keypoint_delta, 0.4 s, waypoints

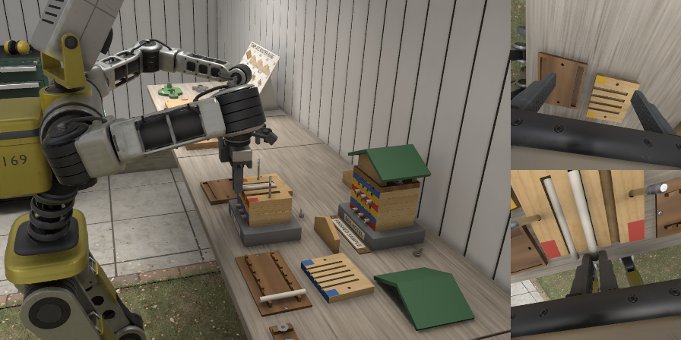R -37 542 1107, 0 100 0, 26 0 -97, 10. L -42 535 1407, 0 100 0, 94 0 35, 110. Base. Camera 666, 1 41 91, 100 -1 0

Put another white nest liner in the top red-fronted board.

R501508499499500507503500492 L500500500499500502500500500 B501500500
